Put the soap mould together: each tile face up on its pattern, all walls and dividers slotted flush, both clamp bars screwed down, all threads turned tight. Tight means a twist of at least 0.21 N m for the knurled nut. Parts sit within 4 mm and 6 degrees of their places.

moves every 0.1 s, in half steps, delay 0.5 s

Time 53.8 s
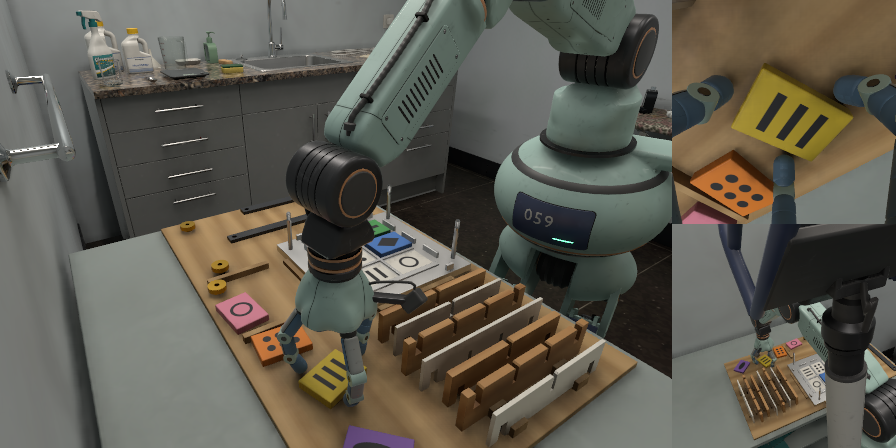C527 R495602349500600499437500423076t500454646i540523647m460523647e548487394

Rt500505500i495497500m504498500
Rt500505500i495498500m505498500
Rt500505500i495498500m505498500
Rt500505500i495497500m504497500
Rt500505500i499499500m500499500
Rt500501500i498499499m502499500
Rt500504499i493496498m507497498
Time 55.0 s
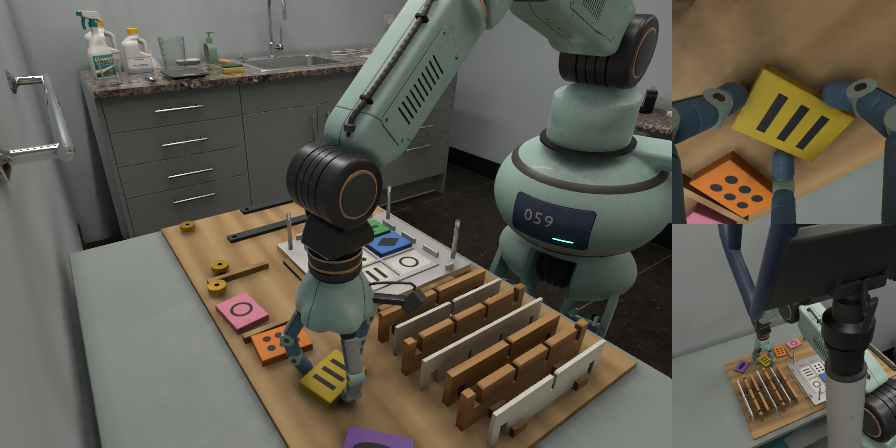C527 R495602349500600499437500423060t500463647i533519647m466519647e548487394

R514440549500506500500
R519438565500510500500m511496497
R523440575500512500500
R524444581502512498500
R524454583502512498500
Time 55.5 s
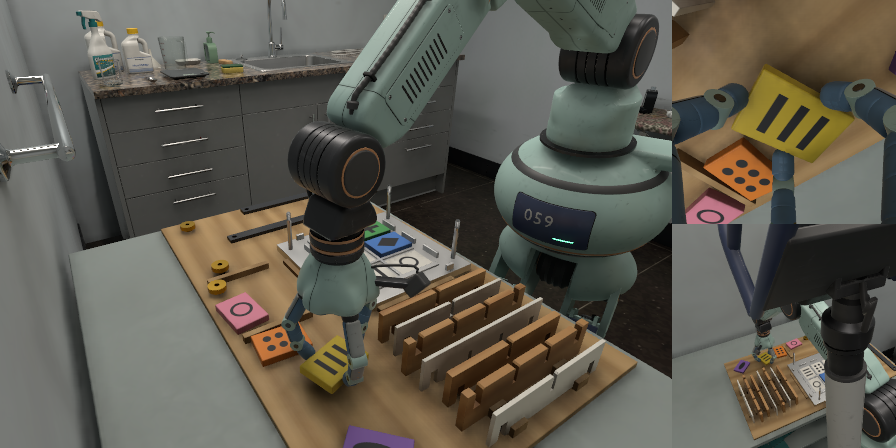C527 R496596352500600499436499423057t500465646i532518647m467518646e549483396

R526462587502514500500
R528472593502516500500
R528486593500518498500
R526508589500518498500
R524534581502516498500i489496497
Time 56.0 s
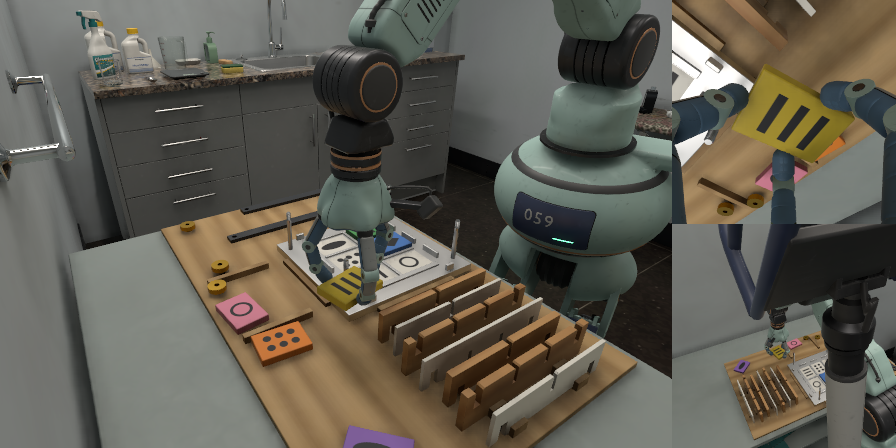C527 R502580370500600499429499430057t500465646i532518647m467518646e556462407

R519552561502512498500
R510560537502508500500
R505560518
R502550506500502500500
R502532502
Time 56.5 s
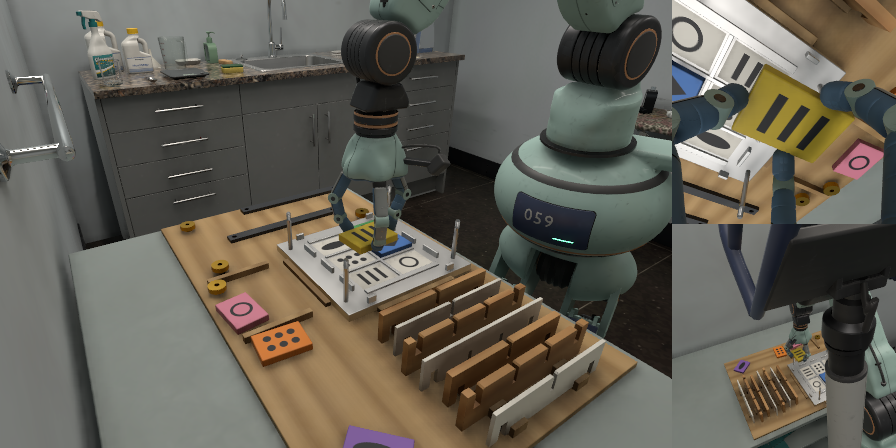C527 R509577395500600499419499442057t500465646i532518647m467518646e561449420

hold
hold
R500500500
hold
R500506500
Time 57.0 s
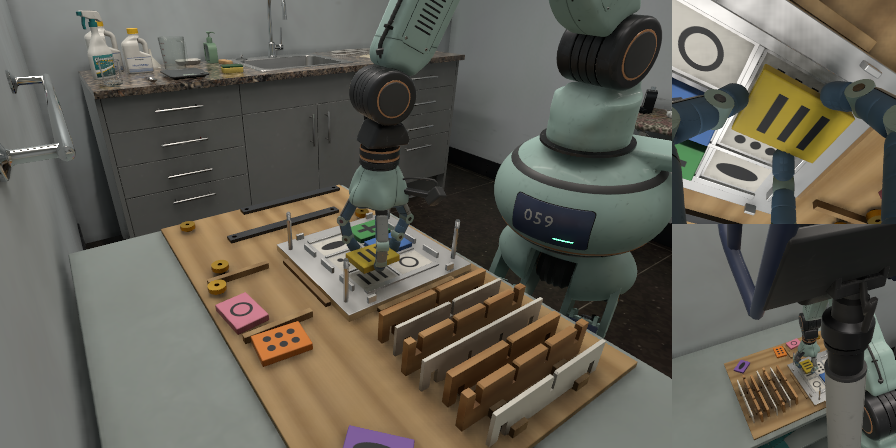C527 R512592403500600499416500446057t500465646i532518647m467518646e555455420

R500518500500498502500i488497497m512496497
R500524500500498504500
R500520500
R500514500
R500512500t500505499m511497498
hold
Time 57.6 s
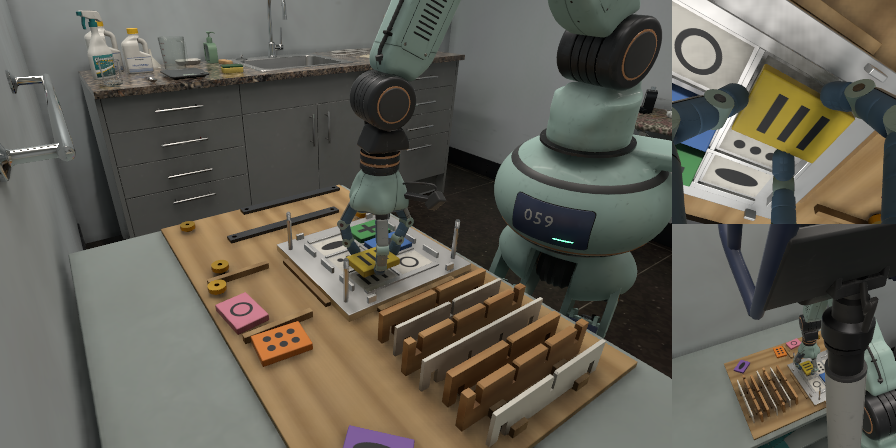C527 R512593403500600499416500446057t500465646i532518647m467518646e554456420

R500502500
Rm513496497
Rm512497497
hold
Rt500502500i494498499m506498499
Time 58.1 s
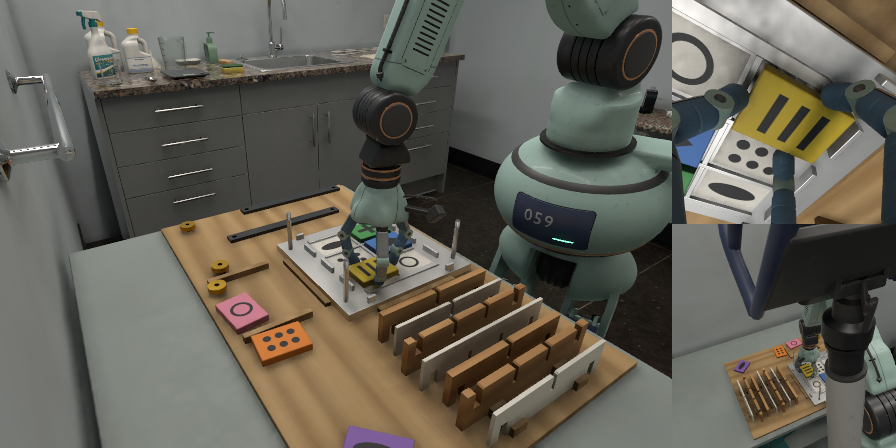C527 R512598403498600499416498446057t500465646i532519647m467519646e551459418

Rt500499500i499500500m500499500
Rt500498500i502501500m498501500
Rt500496500i504502500m497502500
Rt500491500i508504500m493505500
Ri508505500m493505500
Rt500494500i508504500m497502500
hold
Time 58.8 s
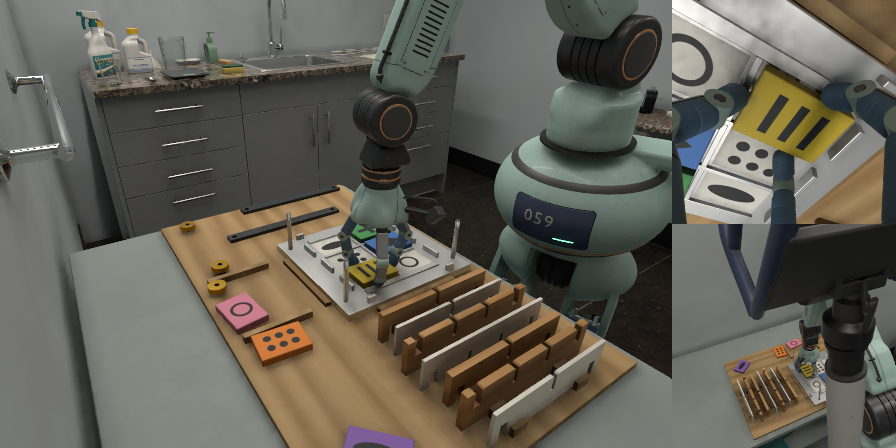C527 R512598403498600499416498446059t500464646i532519647m466519647e551459418

R500490500i501500500
R500468500i498499500
R494446496
R485430487
R469430475498502502500
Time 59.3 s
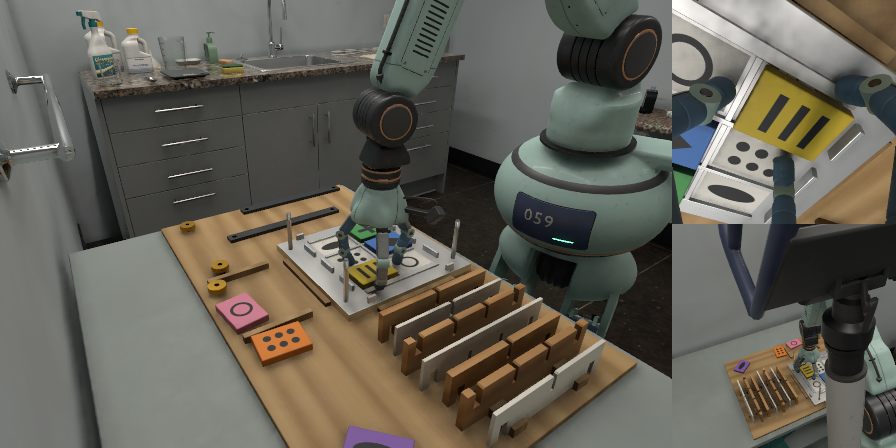C527 R512599403498600499416498446077t500455646i541524647m459523647e551459418

R452436460498502504500
R438450449498502504500
R429466441496502506500
R425484439496504506500
R423496436496504506500
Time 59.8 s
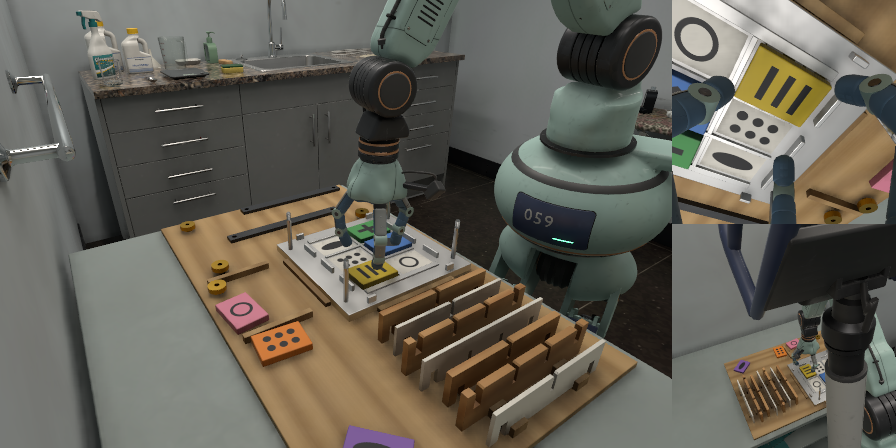C527 R509586401498600499416498446076t500454646i540523647m460523647e556453421

R423504434496504506500
R423512434496504508500
R425520439496504508500
R425526439496504508500
R425532439496504508500
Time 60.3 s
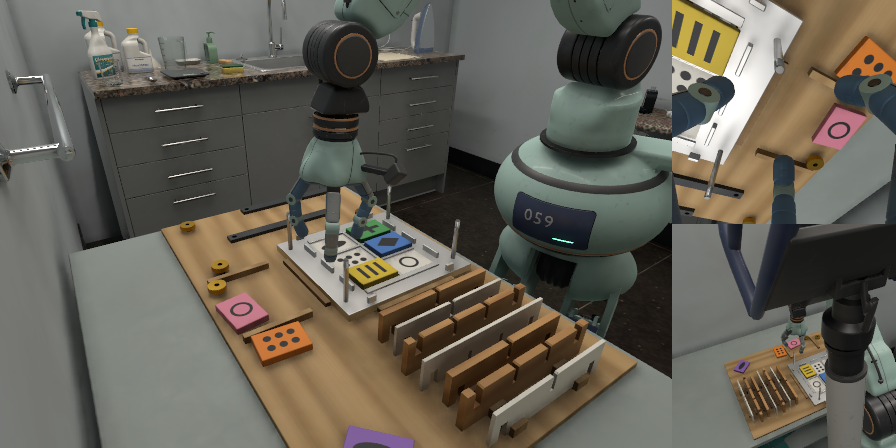C527 R491576386493600496415492448076t500454646i540523647m460523647e555455418

R429536441496506508500
R438540449496504508500
R450540458496502506500
R463540468496502504500
R477538481498502504500
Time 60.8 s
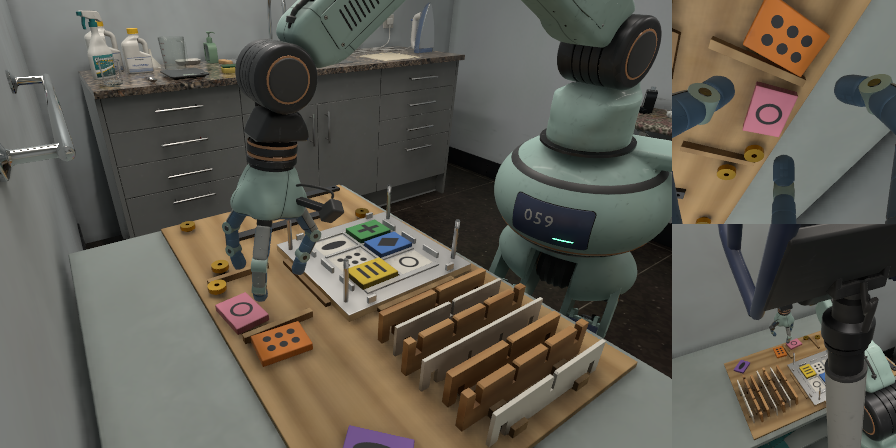C527 R470580369488599494413486452076t500454646i540523647m460523647e545473410

R486528491
R494514496
hold
hold
hold
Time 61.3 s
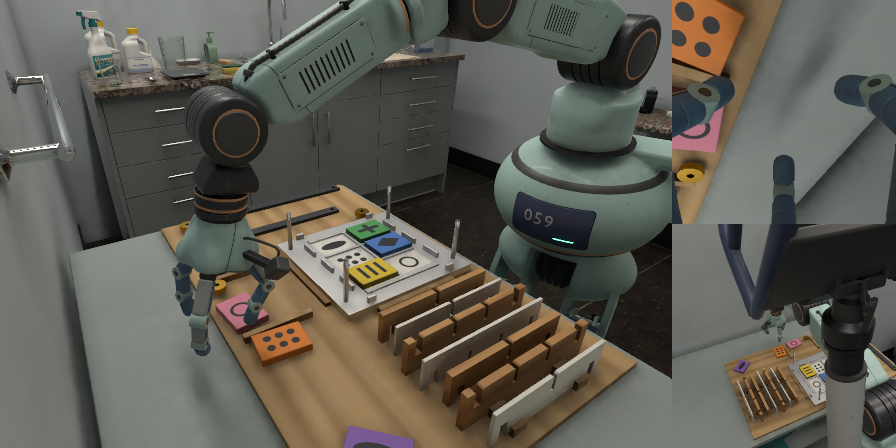C527 R456591357484598492412482455076t500454646i540523647m460523647e537498404

R500514500498500500500
R500528498
R498532498
R498524498
R500516500
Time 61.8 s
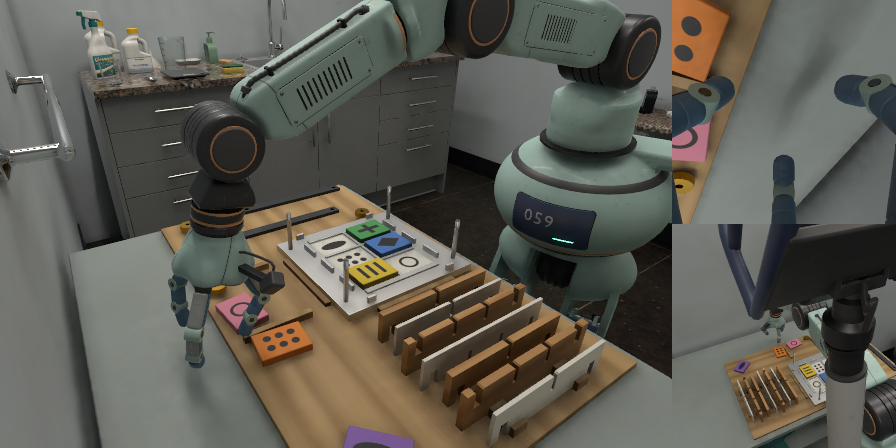C527 R454593356483598491413481456076t500454646i540523647m460523647e536503404

R500510500
R500508498504500492500
R498508498509500486500
R500508500507500486500
R504502502
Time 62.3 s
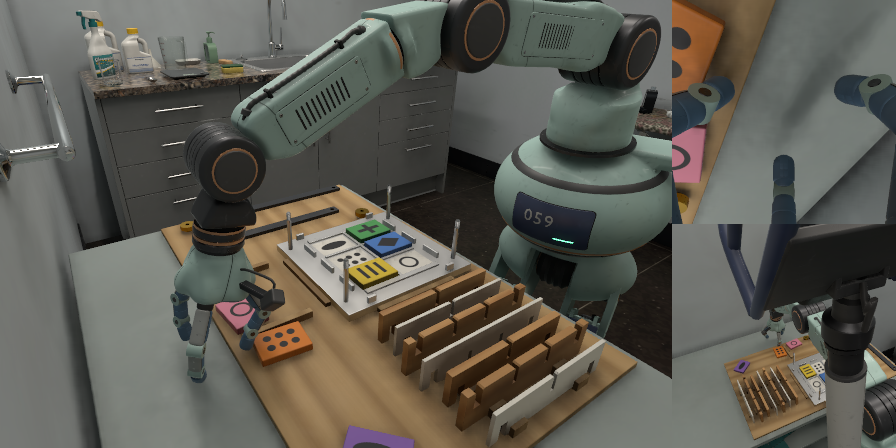C527 R454599356483598491413480456076t500454646i540523647m460523647e535507403

hold
hold
hold
hold
R500498500
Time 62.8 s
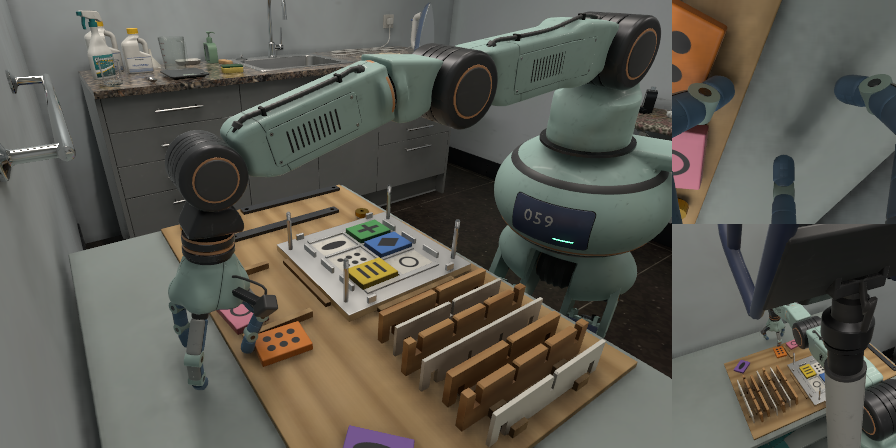C527 R455602356491599495411489455076t500454646i540523647m460523647e534526404

R510480502
R522462507502500498500
R547458516502500496500
R571470523502500494500
R589476530504500492500
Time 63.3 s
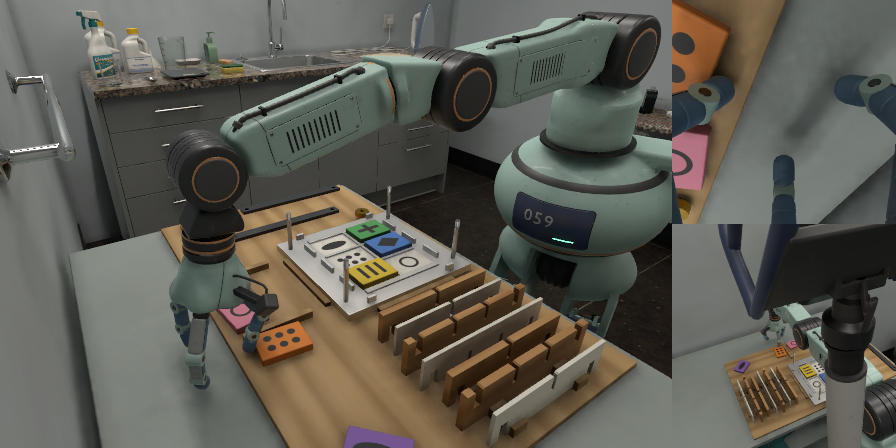C527 R455601356491599495411489455076t500454646i540523647m460523647e534527404

R599486532506500490500
R595494530504500492500
R581502528504500492500
R563510523504498492500
R545516516
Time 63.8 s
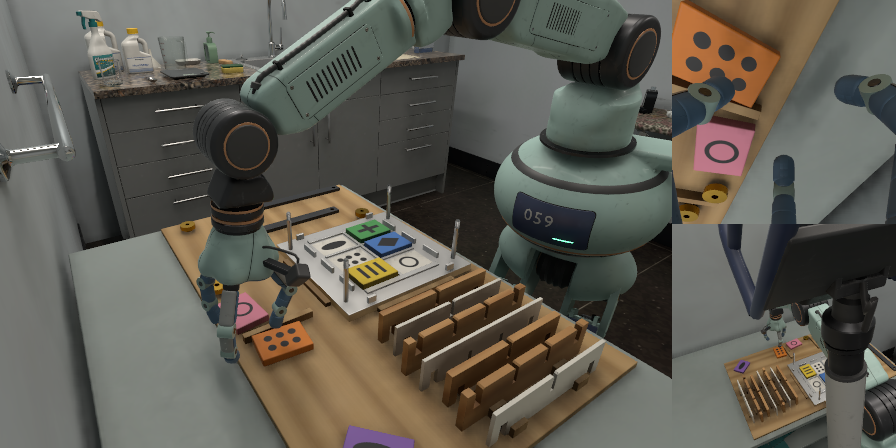C527 R467593360493600496411492455076t500454646i540523647m460523647e538498403

R524512507502500496500
R510504502
hold
hold
R488484497500500502500
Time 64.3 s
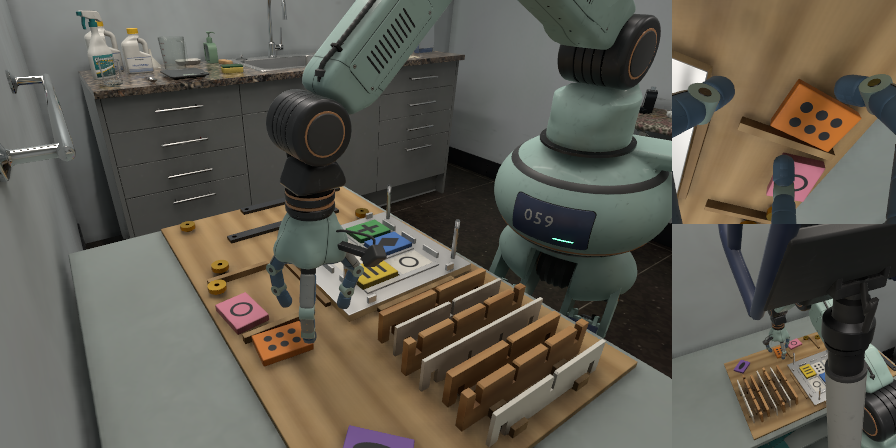C527 R488593367499600499411499454076t500454646i540523647m460523647e546477404

R472466493498500504500
R447470484496502508500
R423484475493502512500
R409498470493500514500
R403506470491500514500
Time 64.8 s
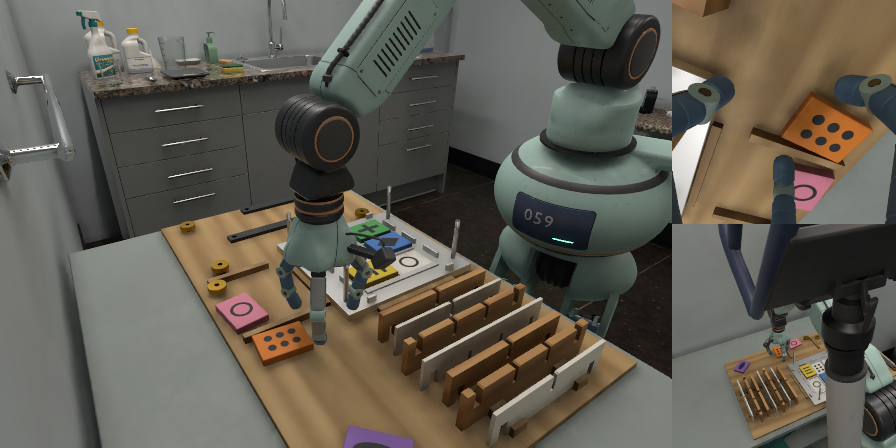C527 R490594367500600500411500454076t500454646i540523647m460523647e547476404

R411514472491502514500
R425518477493502514500
R445522481496500510500
R463522486496500508500
R480514493
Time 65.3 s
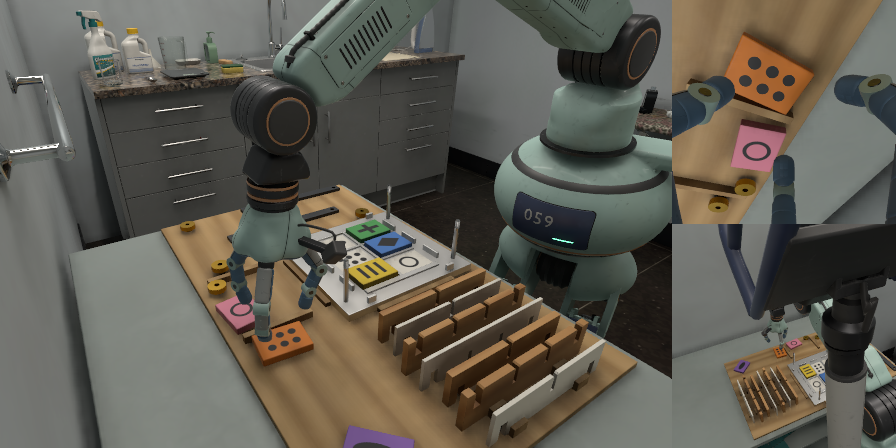C527 R471588361491599495411490455076t500454646i540523647m460523647e543482405

R492504498
R498500500
hold
R500502500
R500514500
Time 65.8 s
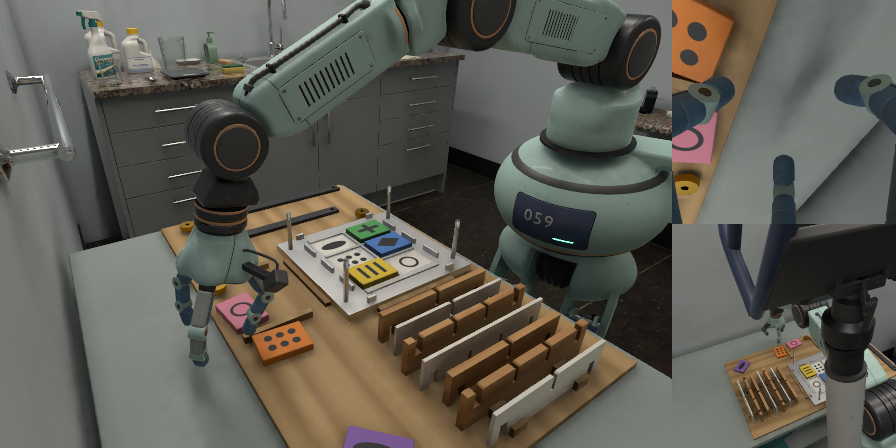C527 R455593356483598491412480457076t500454646i540523647m460523647e536501404

R500524500
R500526500
R498524500
R498518500
R500512500
R500508498504500494500
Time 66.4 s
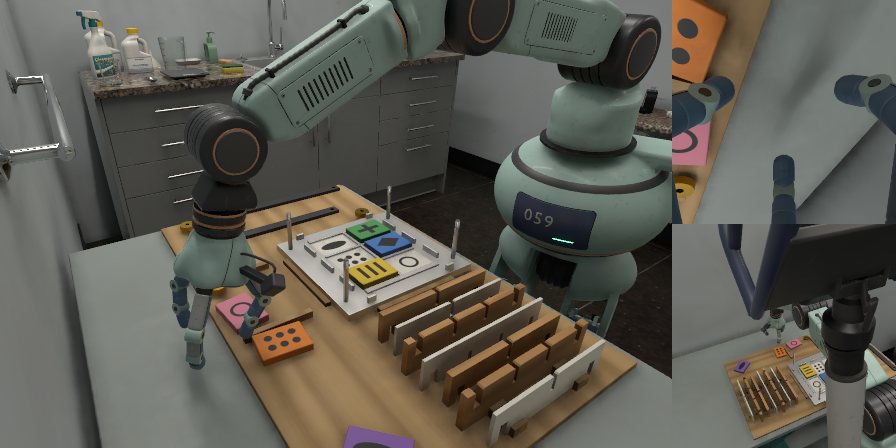C527 R455595356482598490412480457076t500454646i540523647m460523647e536503404

R496506496507500488500
R498506498507500486500
R502504502504500490500
hold
hold
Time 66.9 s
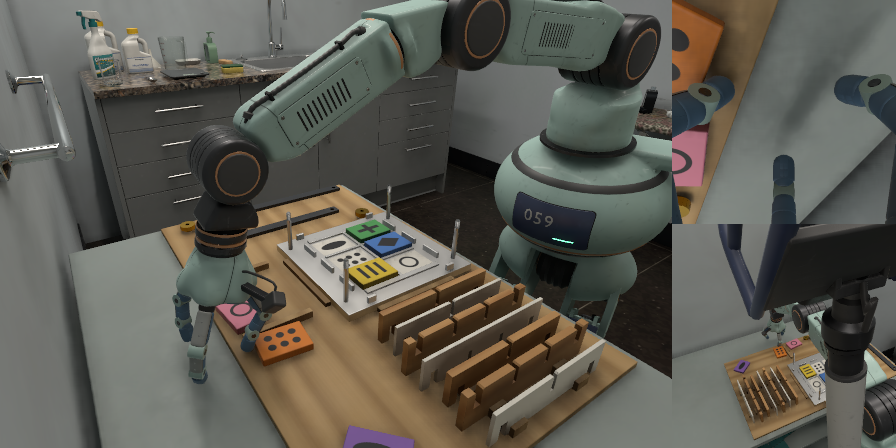C527 R454600356482598490412480457076t500454646i540523647m460523647e535507403

hold
hold
R510482502
R524462507500500498500
R547456514502500496500
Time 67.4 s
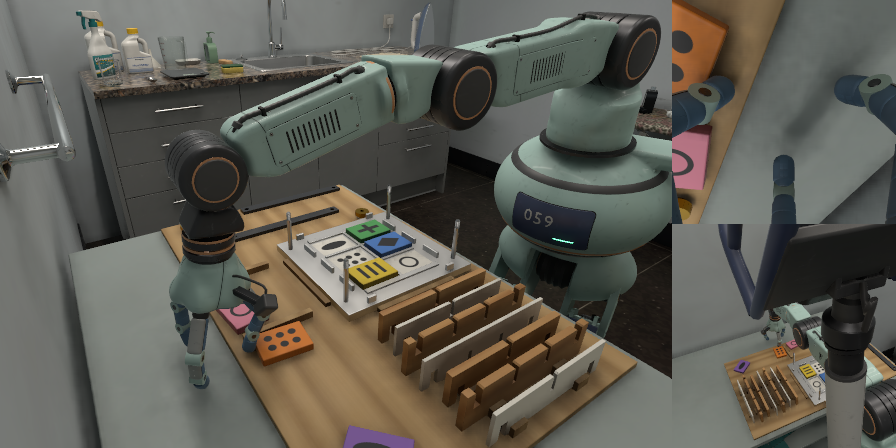C527 R455601356491599495411489456076t500454646i540523647m460523647e534526404

R569468523504500494500
R585478528504500492500
R597486530504500490500
R593494530504500490500
R583500528504500492500
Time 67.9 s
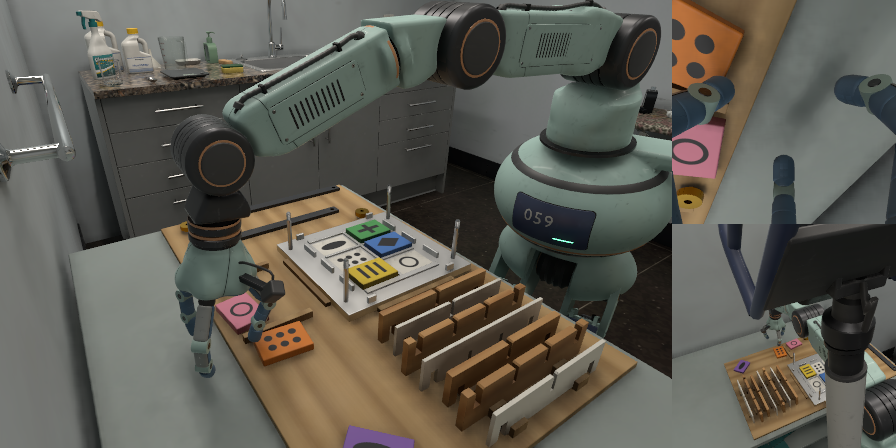C527 R458596357491599495411490456076t500454646i540523647m460523647e535512403

R561510521504500494500
R543514514502500494500
R524512509
R508504504
hold
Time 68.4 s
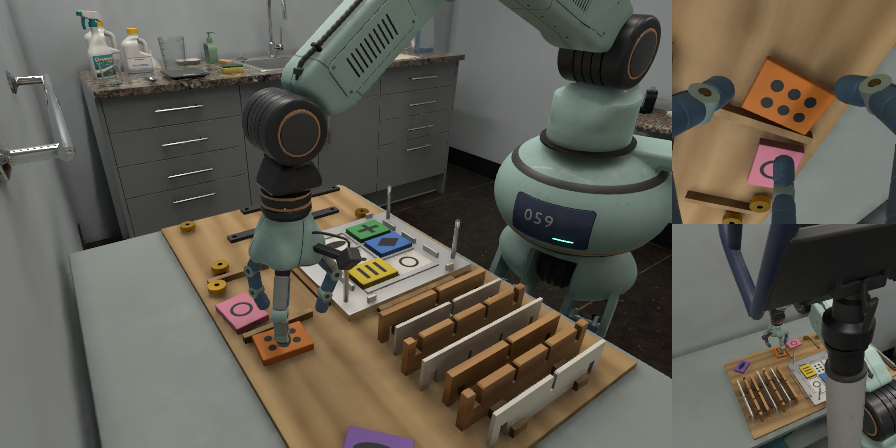C527 R482592365497600498410497456076t500454646i540523647m460523647e543482404

hold
R490484496500500502500
R474466491498500504500
R447470484496500508500
R423486477495500512500
R409498470493500514500
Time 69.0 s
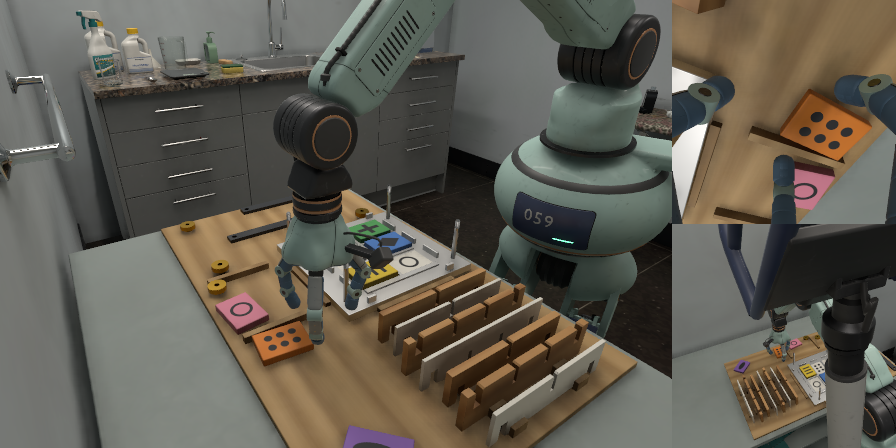C527 R490594367500600499410500456076t500454646i540523647m460523647e546476404

R405506468493500514500
R413514472493500514500
R425518477493500514500
R447522484494500510500
R464522488496500508500
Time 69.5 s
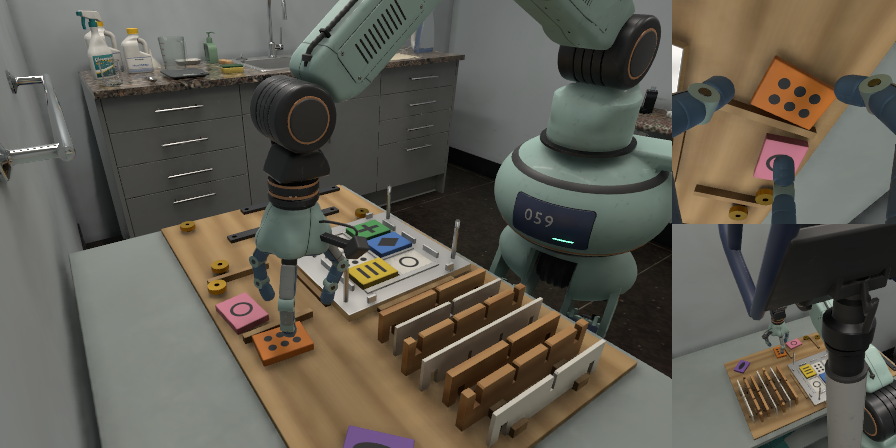C527 R479588364495600497411494456076t500454646i540523647m460523647e544479405

R480514493
hold
hold
hold
R500514500
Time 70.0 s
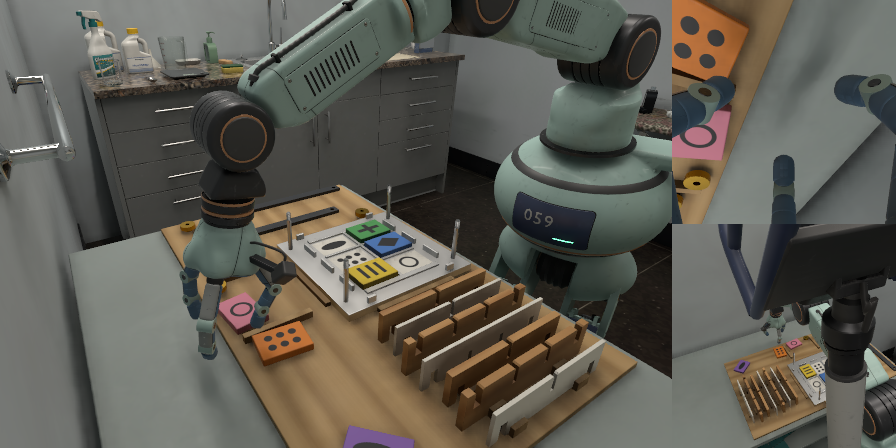C527 R457592357484598491412482456076t500454646i540523647m460523647e537498404

R498526500
R498528500
R500524500
R500516500
R500512500
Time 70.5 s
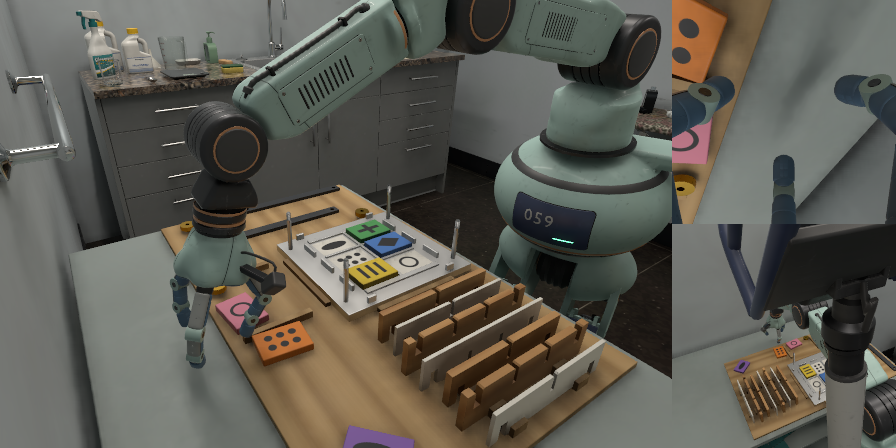C527 R455593356482598491412480457076t500454646i540523647m460523647e536502404

R500508498502500494500
R496508496507500488500
R496506498507500486500
R504504502505500488500e500610506
hold
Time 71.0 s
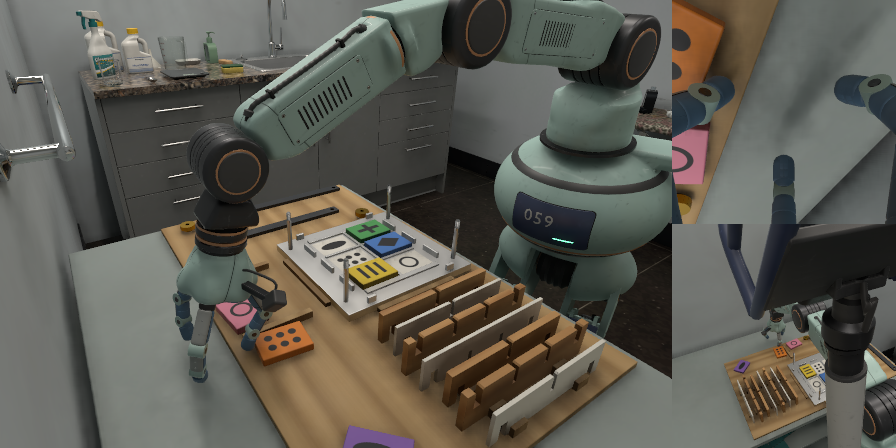C527 R455600356482598491412480457076t500454646i540523647m460523647e535506403

R504502502
Re498506498
R500500500
hold
hold
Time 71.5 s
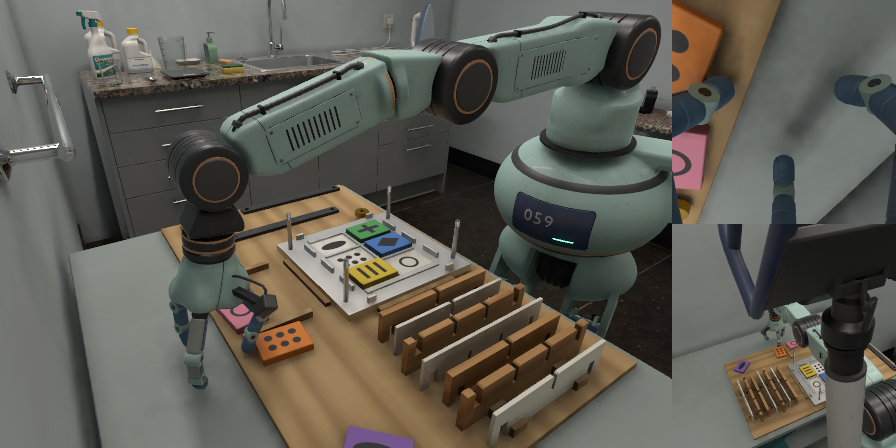C527 R455601356491599495411489456076t500454646i540523647m460523647e534527404

hold
R506484502e496424494
R516468505502500500500e500378492
R536460512502500498500
R557468519502502496500
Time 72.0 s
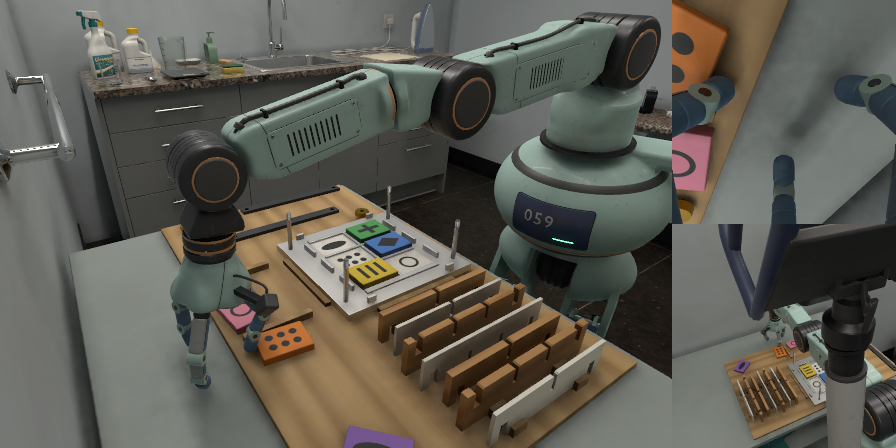C527 R455601356491599495411490456076t500454646i540523647m460523647e535530404

R577474523502502494500
R591482528504500492500
R597488530504500492500
R587498530504500492500
R571506525504500492500
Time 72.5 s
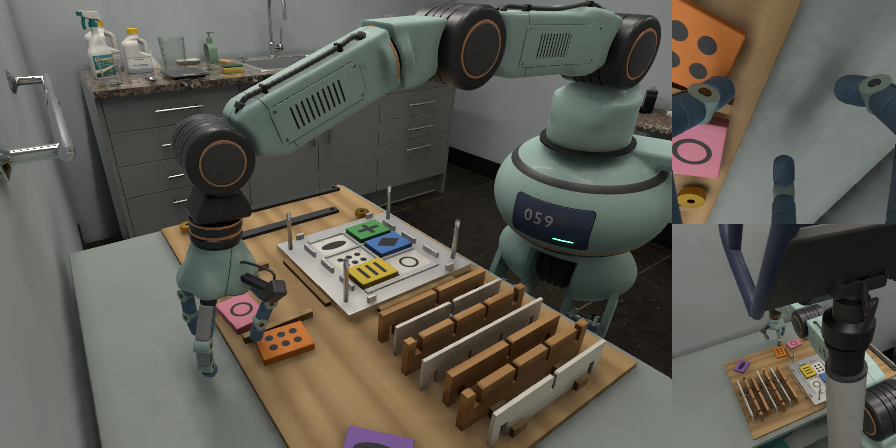C527 R459596357492600496411491456076t500454646i540523647m460523647e535509403

R551514516504500494500
R536514510
R516508505
R504502502500500498500
hold
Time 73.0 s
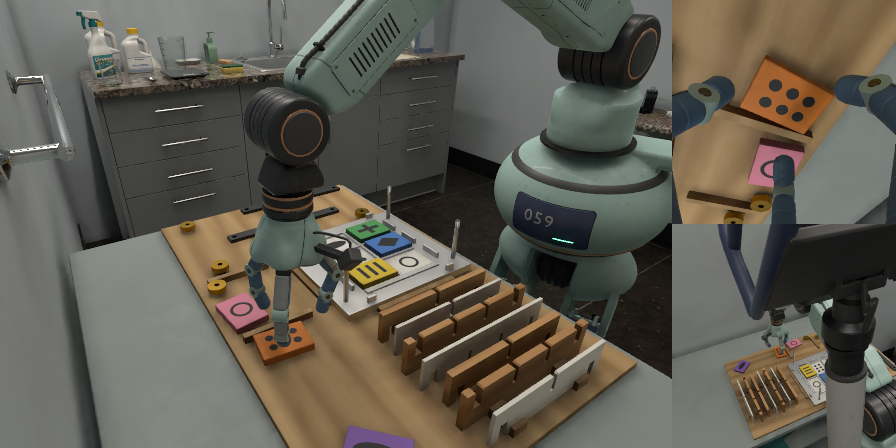C527 R482591364497600498410496456076t500454646i540523647m460523647e544480404

hold
R488492491500504500500
R475486481500508500500
R461494470500512500500
R452508464500514498500
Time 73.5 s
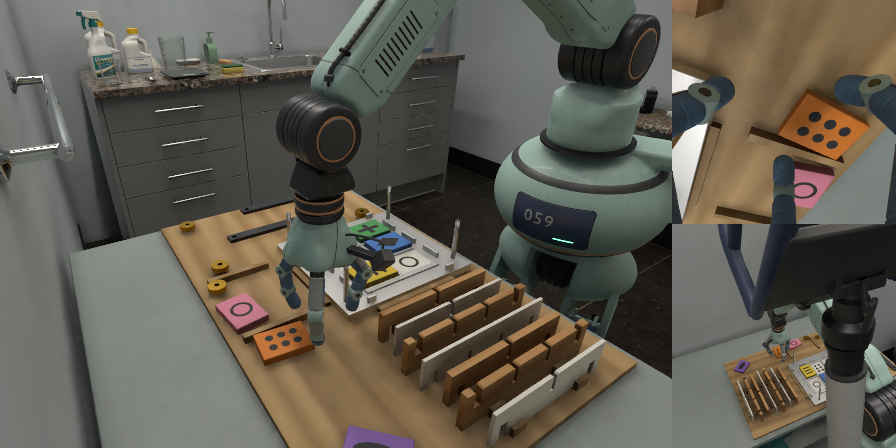C527 R490594367499600500410499456076t500454646i540523647m460523647e547476404

R450520462500516498500
R450524462500516500500
R459528468500512502500
R469530477500510502500
R483526487
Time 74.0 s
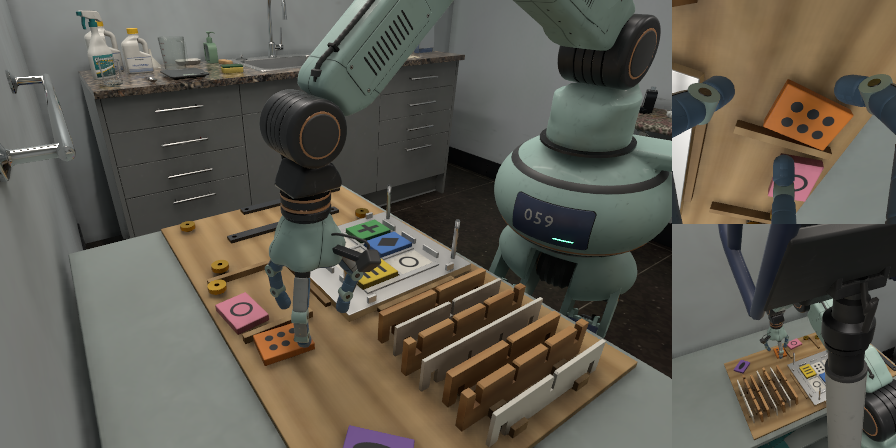C527 R485592363499600500408499461076t500454646i540523647m460523647e545480403

R494524496
R500518500
R500510500
R504504500
R510502502
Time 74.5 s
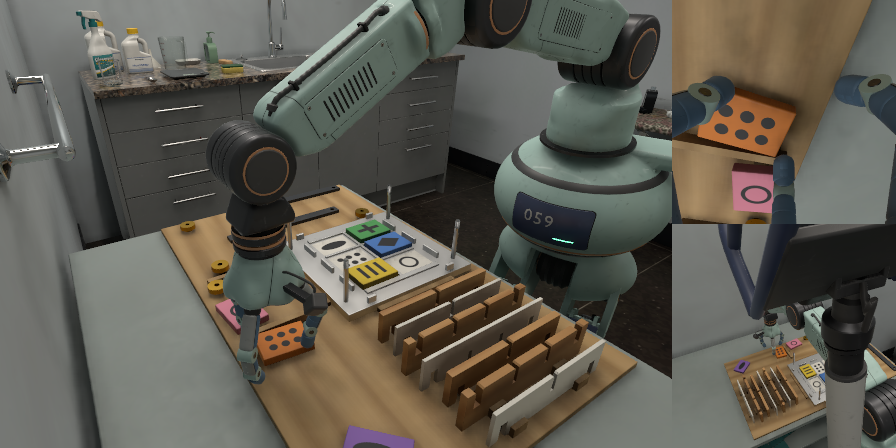C527 R473599355500600500404500473076t500454646i540523647m460523647e539502399

R512500503
R514500501
R516500499
R520500497
R524500497
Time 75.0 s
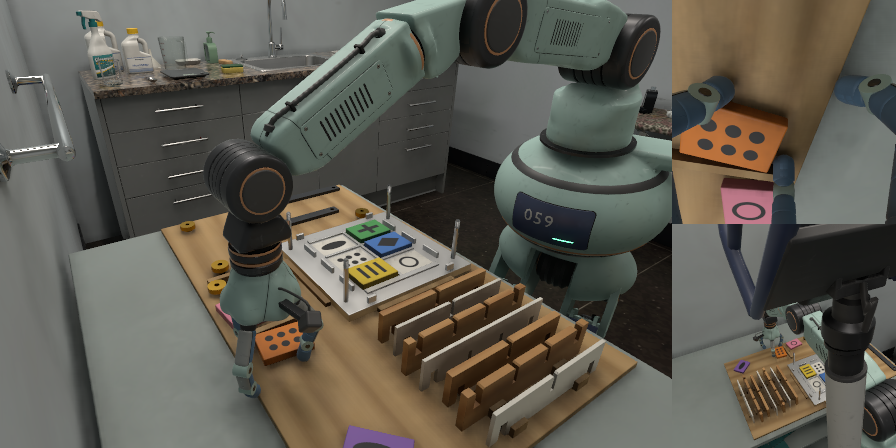C527 R473603354500600500403500474076t500454646i540523647m460523647e539505399

R528500497
R528500497
R526500497
R524500497
R520500499
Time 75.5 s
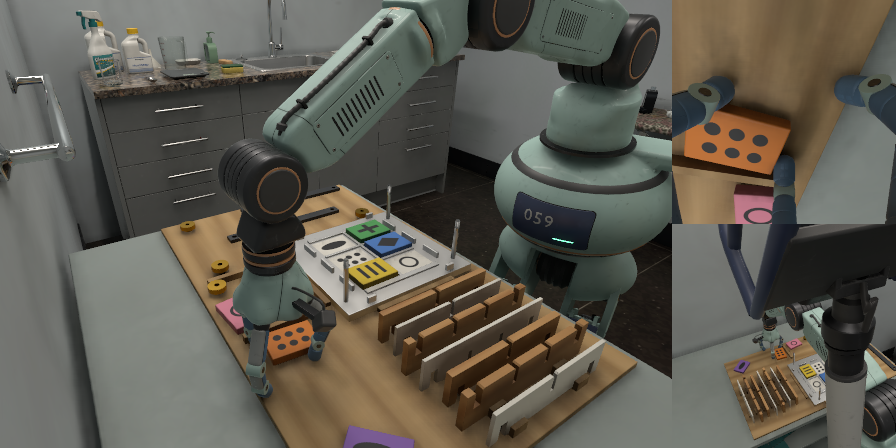C527 R477603354500600500403500474076t500454646i540523647m460524647e540500398

R510496498
R502492500
R498486500
R498480502500498500500
R501478512500486500500
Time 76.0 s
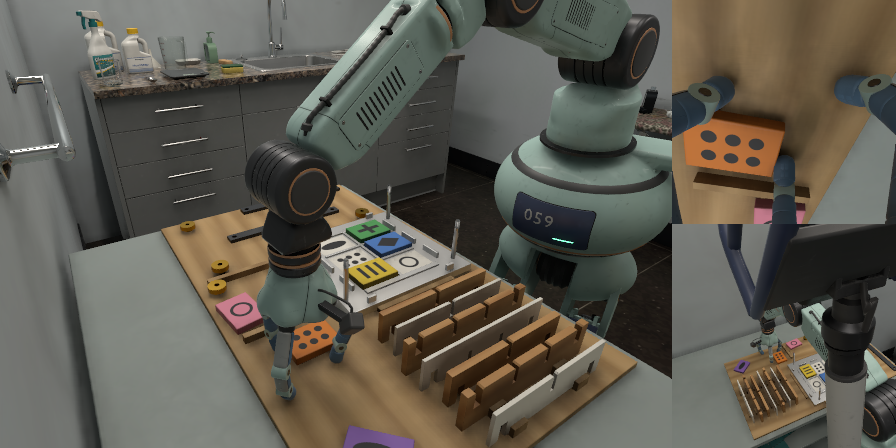C527 R484603353500600500403500474077t500454646i540523647m460524647e543493397

R507480526500474500500
R509486532500470498500
R509490532500470498500
R509494530500470500500
R509494530500468500500
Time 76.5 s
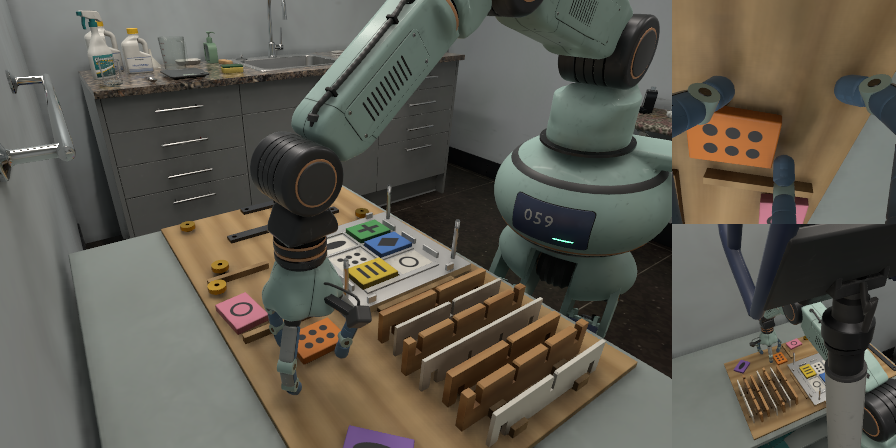C527 R485600353500600500404500473076t500454646i540523647m460523647e544491397

R509494530500468500500
R509494528500472500500
R505496518500482500500
hold
hold
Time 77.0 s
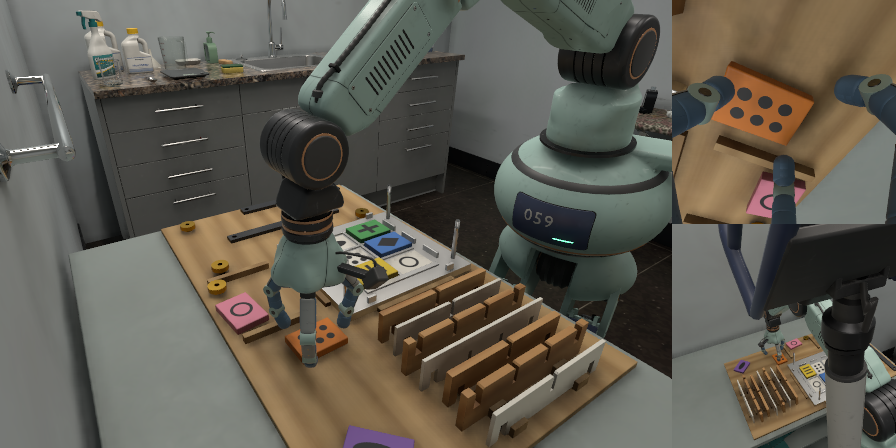C527 R488596361500600500414500448076t500454646i540523647m460523647e545482401

hold
R500510498500508500500
R500518498500516500500
R500522498500520500500
R500522498500518500500
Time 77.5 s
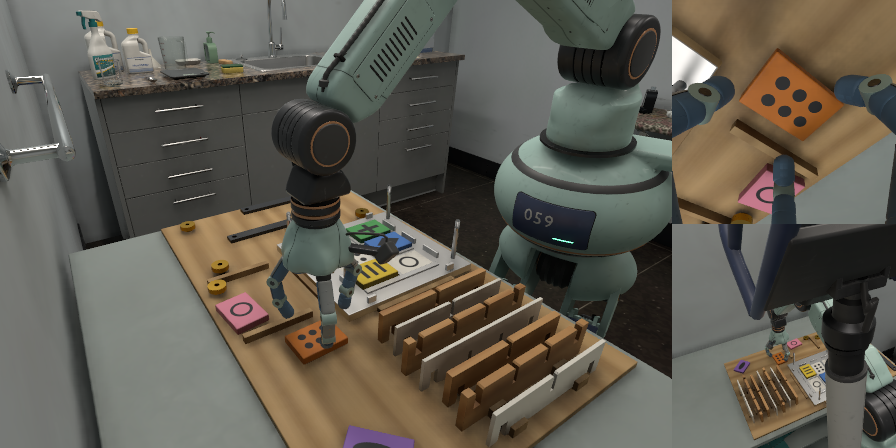C527 R489595367500600499427500432076t500454646i540523647m460523647e546478404

R500520498500512500500
R500516500
R500512500
R500508500
R500504500
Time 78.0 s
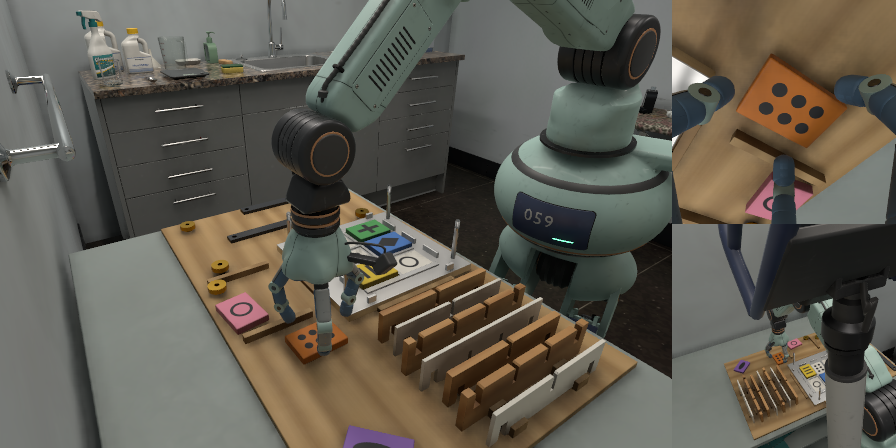C527 R489598366500600500420500440076t500454646i540523647m460523647e545480403

hold
hold
Rt500505500i496497500m504498500
hold
Ri496497500m504497500
